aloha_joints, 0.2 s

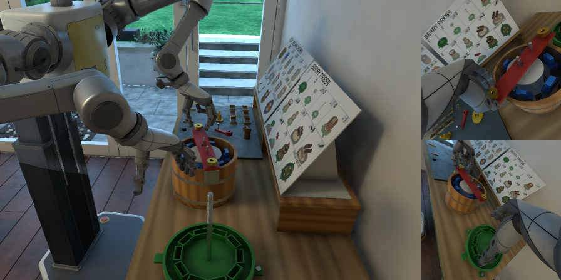R joints -11 90 12 131 98 -55 -11, 461 -408 1056, 0 0 -100, 68 73 0, 104, tips 9 -10 133, 25 112 135, 6 113 135, -11 113 131. L joints 111 29 -121 138 42 -71 146, 475 -14 990, 0 0 -100, -100 2 0, 39, tips 14 -23 134, 26 -78 135, 6 -79 136, -11 -44 71. Torso joints 773. Base. Camera 637 -931 1463, -11 86 -50, 99 14 2
[1.937, 0.514, -2.119, 2.405, 0.729, -1.244, 2.542, 0.38, 0.014, -0.023, 0.134, 0.026, -0.078, 0.135, 0.006, -0.079, 0.136, -0.011, -0.044, 0.071, -0.189, 1.563, 0.210, 2.288, 1.702, -0.956, -0.193, 1.00, 0.009, -0.010, 0.133, 0.025, 0.112, 0.135, 0.006, 0.113, 0.135, -0.011, 0.113, 0.131, 0.773, 0.000, 0.000, 0.000]

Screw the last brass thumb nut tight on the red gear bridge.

[1.938, 0.513, -2.119, 2.404, 0.730, -1.244, 2.542, 0.30, 0.015, -0.029, 0.134, 0.026, -0.073, 0.135, 0.006, -0.073, 0.136, -0.011, -0.044, 0.070, -0.190, 1.562, 0.211, 2.288, 1.703, -0.956, -0.194, 1.00, 0.009, -0.010, 0.133, 0.025, 0.112, 0.135, 0.007, 0.113, 0.135, -0.011, 0.113, 0.131, 0.773, 0.000, 0.000, 0.000]
